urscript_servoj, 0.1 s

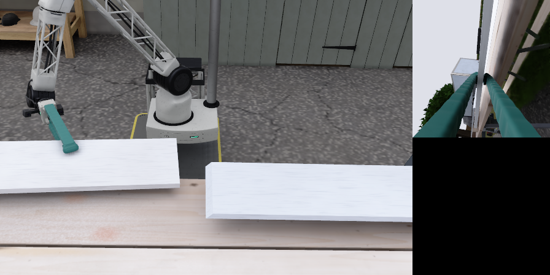R joints 52 33 128 -82 -87 109, 810 -292 825, 86 50 0, 0 0 -100, 18. Torso joints 108. Camera 1906 115 1655, -82 3 -57, 1 100 3
servoj([0.8999, 0.5765, 2.2349, -1.4370, -1.5234, 1.8944])
rq_move(231)
set_torso([0.108])

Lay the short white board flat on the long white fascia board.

servoj([0.9011, 0.5478, 2.2038, -1.4643, -1.5486, 1.9495])
rq_move(255)
